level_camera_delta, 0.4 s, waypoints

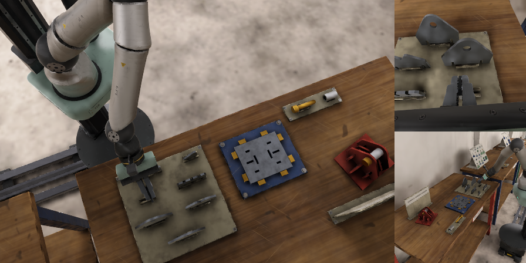R -136 970 156, 29 70 -65, -91 0 -40, 5. Camera 1045, 0 94 34, 100 0 0

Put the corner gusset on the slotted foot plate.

R542469514500475500495
